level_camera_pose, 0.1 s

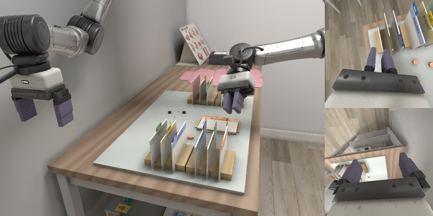R -269 219 491, 0 100 0, -94 0 34, 94. L 186 296 655, -30 65 -70, -75 29 59, 18. Base. Camera 1224, -2 40 92, 100 6 0
R433555373500600500406500534094 L546574414470565430425529559018 B500500500

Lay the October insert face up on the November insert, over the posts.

L543573409474571435417519553018
